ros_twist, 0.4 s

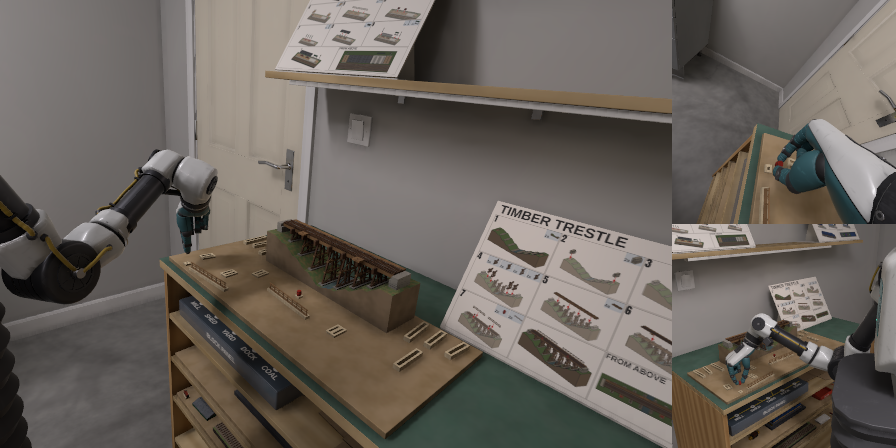R 509 -204 61, 0 0 -100, 76 65 0, 0, tips 15 36 124, 16 57 125, 7 44 63, -10 42 57, -22 41 51. Base. Camera -277 -765 462, 92 22 -32, 27 -96 9

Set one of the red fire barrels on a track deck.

twist: {linear: {x: 0.026, y: -0.092, z: 0.087}, angular: {x: 0.00, y: 0.00, z: -0.02}}
gripper: {position: 0.000}
thumb: {thumb_x: 0.000, thumb_y: 0.000, thumb_z: 0.000}
index: {index_x: 0.000, index_y: 0.000, index_z: 0.000}
middle: {middle_x: 0.000, middle_y: 0.000, middle_z: 0.000}
ring: {ring_x: -0.001, ring_y: 0.003, ring_z: -0.003}
little: {little_x: 0.000, little_y: 0.000, little_z: 0.000}
cmd_vel: {linear: {x: 0.000, y: 0.000}, angular: {z: 0.000}}
